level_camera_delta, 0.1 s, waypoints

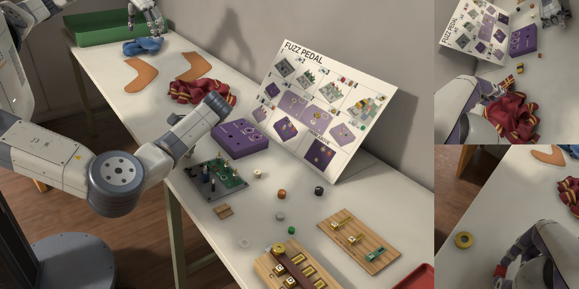R -85 597 767, -11 99 -6, -47 0 88, 5, tips 15 33 124, 16 61 125, 7 44 66, -10 41 59, -21 41 53. L -258 365 1170, 0 100 0, -86 0 51, 96, tips 15 12 123, 21 -106 124, 4 -106 125, -13 -107 122, -28 -104 102. Base. Camera 627, 1 60 80, 100 -1 0

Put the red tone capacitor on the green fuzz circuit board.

R498500498523500458495t502511497i502490497m500500498r499501498l500501498 L500500499500500500500 B499500500
